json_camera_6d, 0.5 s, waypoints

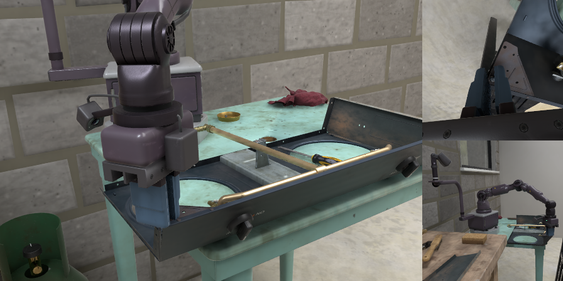R -59 76 454, 4 95 32, 46 -30 84, 9. Camera 307, -4 -95 -32
{"arm": {"position": [-0.059, 0.076, 0.454], "rotation": [-0.887, -0.108, 0.448, 0.459, -0.301, 0.836], "gripper": 0.009}}

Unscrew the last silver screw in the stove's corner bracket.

{"arm": {"position": [-0.059, 0.076, 0.454], "rotation": [-0.921, -0.084, 0.381, 0.387, -0.309, 0.869], "gripper": 0.006}}
